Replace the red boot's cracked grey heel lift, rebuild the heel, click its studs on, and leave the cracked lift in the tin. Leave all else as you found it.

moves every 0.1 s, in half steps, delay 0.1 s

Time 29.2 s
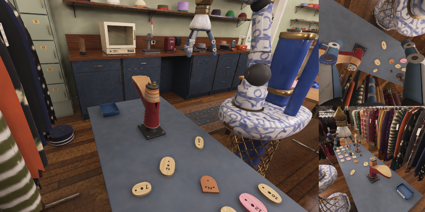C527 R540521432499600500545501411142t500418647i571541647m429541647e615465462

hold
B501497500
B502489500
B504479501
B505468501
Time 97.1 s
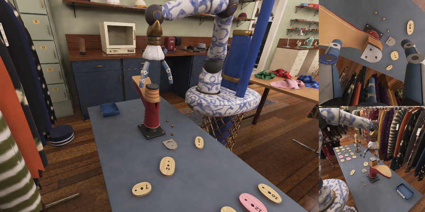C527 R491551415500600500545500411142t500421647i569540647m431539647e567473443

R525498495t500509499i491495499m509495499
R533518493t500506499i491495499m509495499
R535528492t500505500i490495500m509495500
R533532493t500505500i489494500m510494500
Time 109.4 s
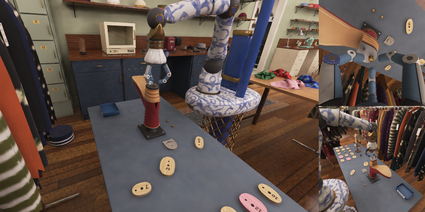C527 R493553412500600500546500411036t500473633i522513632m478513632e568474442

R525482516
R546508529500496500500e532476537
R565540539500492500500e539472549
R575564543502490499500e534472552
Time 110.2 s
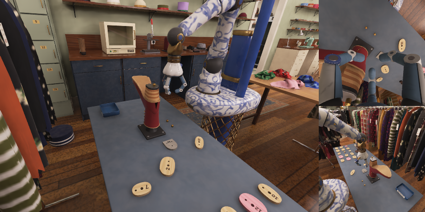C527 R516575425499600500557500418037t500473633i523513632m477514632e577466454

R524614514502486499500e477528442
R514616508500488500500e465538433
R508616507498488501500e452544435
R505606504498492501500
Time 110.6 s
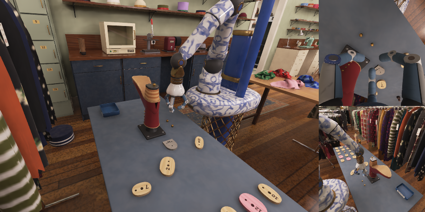C527 R520601427500600500565500424037t500474633i523513632m477514632e570474440

R501588502500496500500
R500558500
R500528500
R500510500498500501500
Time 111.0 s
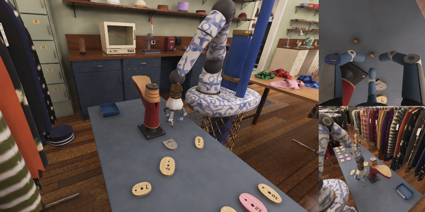C527 R521614428500600501566500425037t500474633i523513632m477514632e561481434

R500502500
hold
hold
R499516498t500505500i498499500m502498500
R499532498t500507500i496498500m504497500
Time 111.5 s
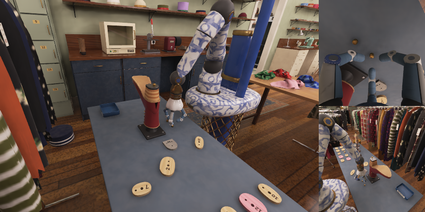C527 R521615427500600500566500425037t500474633i523513632m477514632e560482433

R497532499
R500522500t500504499i496498500m504498500
R500510500t500503500i496498500m504498500
Ri496498500m504498500
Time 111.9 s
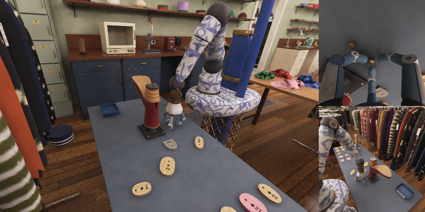C527 R521621427500600500566500425026t500481633i519511632m482511632e556485432

R500500500t500503500i496497500m504497500
Rt500504500i496497500m504497500
Rt500504500i496497500m504497500
Rt500504500i496498500m504498500
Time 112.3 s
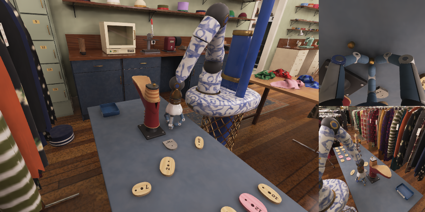C527 R521621427500600500566500425016t500485633i514508633m486508633e556485432

Rt500504500i496498500m504498500
Rt500505500i496498500m504498500
Rt500500499i499500499m501500499
Rt500502497i495498496m504497496
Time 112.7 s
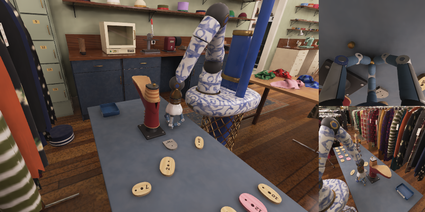C527 R521621427500600500566500425008t500489633i511506633m490506633e556485432

R500500500i495497496m505497496
R500488500t500503498
R500472500e525486504
R500442500t500504498i495497497m505497497e546470516
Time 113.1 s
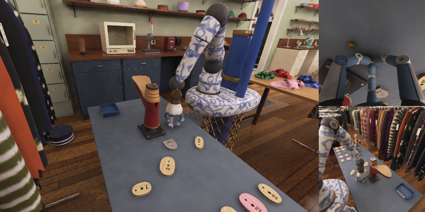C527 R521619427500600500566500425007t500488632i510506632m490506632e558483432

R499412498500504500500t500505498m506497497e563454534
R497388499500508500500t500505497i494496496m507496495e568448551
R495376498500512500500e566448564
R489372497502512499500t500506496i492495495m508495494e554454571
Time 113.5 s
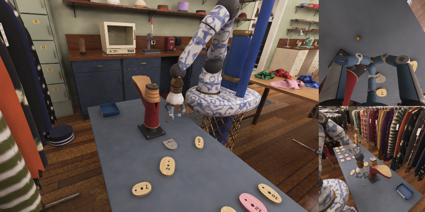C527 R520599427500600499563500422007t500489633i510506632m490506632e572472443

R484372495502512499500e538462572
R476374495502514499500t500507495i491495494m509494493e523470565
R466378492502514499500t500508494i490494492m510494492e510480550
R449386487502512499500e496494518
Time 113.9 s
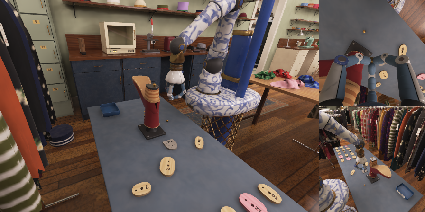C527 R516572426500600500555500417007t500489633i510506632m490505632e578465458

R433396483500512500500e487506482
R421416478500512500500
R417438475500510500500
R432476481
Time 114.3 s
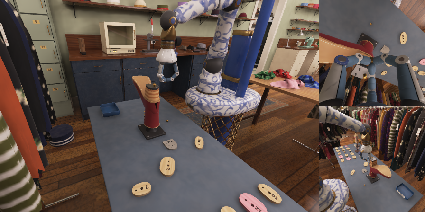C527 R501552422500600500548500412007t500489633i510506632m490505632e573468450

R456508488500502500500
R478522494
R492522498
R498520501
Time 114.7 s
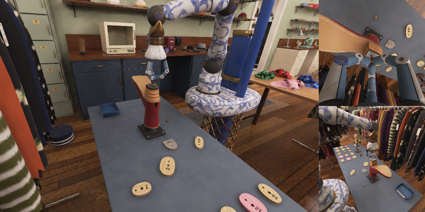C527 R493553420500600500546500411007t500489633i510506632m490505632e568472445

R500516500
hold
hold
hold
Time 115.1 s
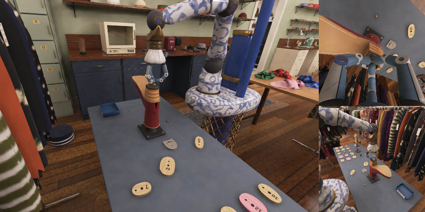C527 R493556420500600500546500411007t500489633i510506632m490505632e568472444

R500510500t500512491i486491488m515491487
R500520500t500514489i483490485m517489484e500508488
R500526500m518489484
R500532500i482490485
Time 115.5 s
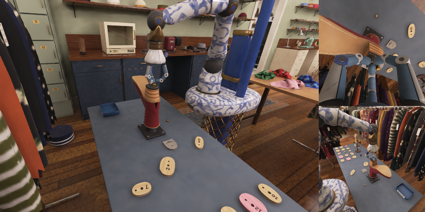C527 R493556420500600499546500411007t500489632i510506632m490506632e568472443

R500530500m518489485
hold
R502516499
R502502499
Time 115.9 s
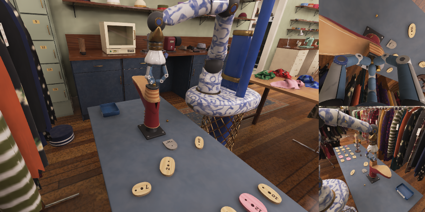C527 R493557420500600499546500411008t500489631i511506631m490506631e568473444

R500496500
R500492500
R500492500
hold
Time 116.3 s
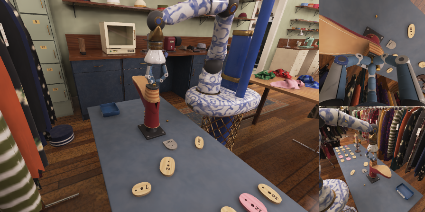C527 R493556420500600500546500411007t500489633i510506633m490505633e568472444

Ri482490483m518490483
hold
Rt500511492i486492488m514492488
Rt500504497i495497496m505497496
R500496500t500499500i501500500m499500500
R500498500t500498500i501501500m499501500
Rt500497500i502501500m498501500
Rt500497500i503502500m497502500
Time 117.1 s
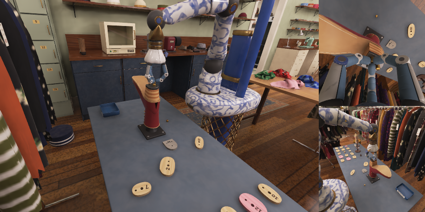C527 R493556419500600500546500411009t500487633i511506633m490506633e568472444

Rt500495500i505503500m495503500
Rt500490500i509505500m491505500
R500496500t500489500i510506500m490506500
R501486502m492505500
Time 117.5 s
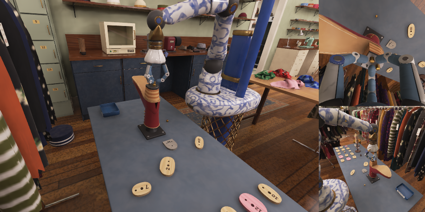C527 R493555419500600500546500411028t500477633i519511633m482510632e568472444

R504478503
R511472512
R524476526
R546500545e533470555
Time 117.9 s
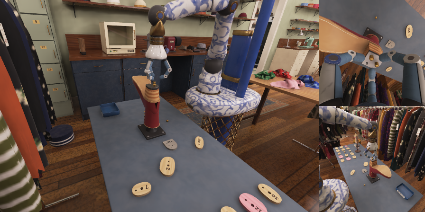C527 R495550422500600500546500411037t500473633i523513633m477513633e571469449

R561528560e536466572
R562556561e526472570
R553580553
R542598538
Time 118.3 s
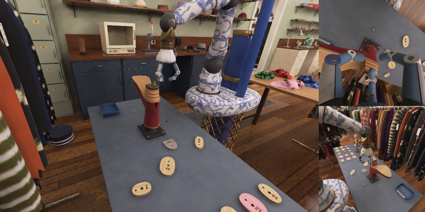C527 R508561434500600499546500411037t500473633i523513633m477513633e576463463

R531610526
R520618519e481526430
R512622514e468536419
R508622509e450542423
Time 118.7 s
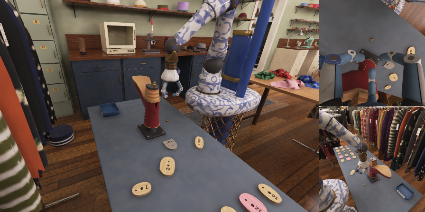C527 R513587439500600500546500411037t500474633i523513633m477513633e572468451

R504620507e437546432
R502610503e433548446
R501592502e437544462
R501558502e454528480
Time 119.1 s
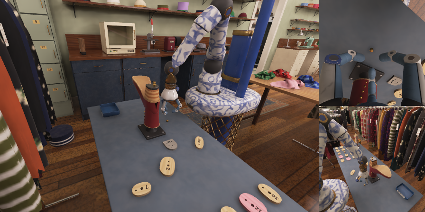C527 R514611440501600500546500411037t500474633i523513633m477513633e558479438

R500528500
R499510498
hold
hold
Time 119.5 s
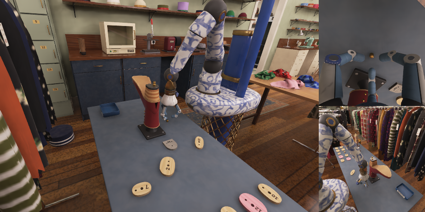C527 R514615440500600500546500411037t500474633i523513633m477513633e554481437

hold
R500516500t500504500i497499500m502499500
R500532500t500506500i495497500m504497500
R497532499
R498522501t500504500i495497500m504497500
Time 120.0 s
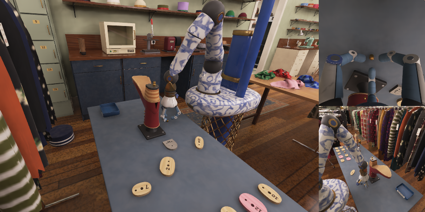C527 R514619440501600500546500411030t500478633i520512633m479512633e550484436

R500512500t500503500i495497500m504498500
Rt500503500i495497500m505498500
Rt500503500i495497500m505498500
Rt500504500i495497500m504498500
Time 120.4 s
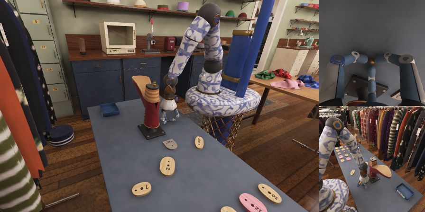C527 R514621440500600500546500411020t500482633i515508633m484509633e549484436

Rt500504500i495497500m504497500
Rt500505500i495497500m504497500
Rt500505500i495497500m504497500
Rt500500499i499500499m502499500
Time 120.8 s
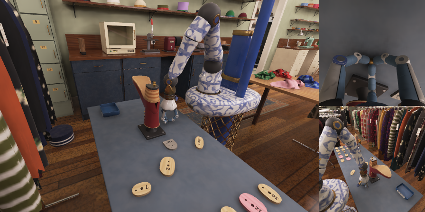C527 R514621440500600500546499411009t500487633i509505634m489506633e549484436

Rt500503497i495497496m504498497
Ri495497495m505497496
R500498500t500504498m505497496
R500488500i495497497
